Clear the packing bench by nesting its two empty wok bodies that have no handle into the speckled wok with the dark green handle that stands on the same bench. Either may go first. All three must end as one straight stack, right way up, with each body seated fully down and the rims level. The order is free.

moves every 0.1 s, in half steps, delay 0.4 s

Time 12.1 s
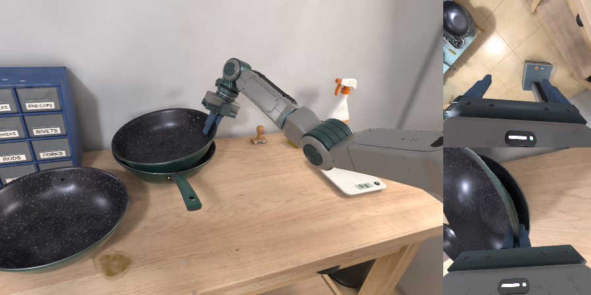C530 R496608460463592487585539536009e570575396 L452551209500600500542500591110e511449156

hold
R499494496500500500515
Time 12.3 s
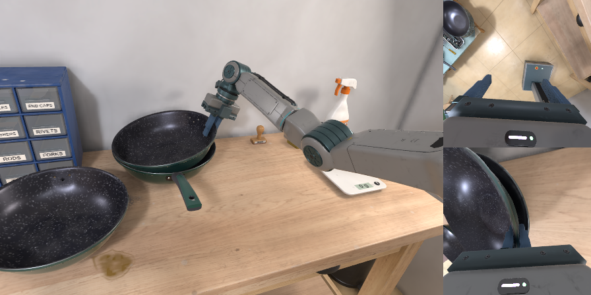C530 R496610460464592487585538536008e570575395 L452551209500600500542500591110e511449156

R498492494
R498488494500500500515
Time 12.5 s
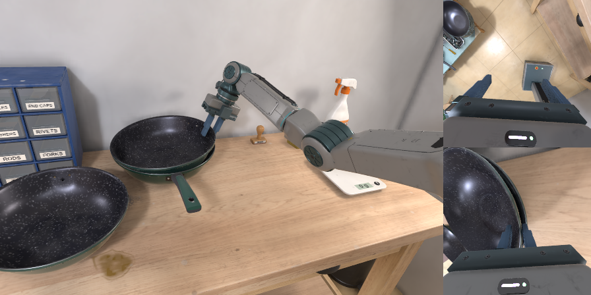C530 R497610460463592487585539536022e570575395 L452551209500600500542500591110e511449157

R501486494
R505486496500500500515
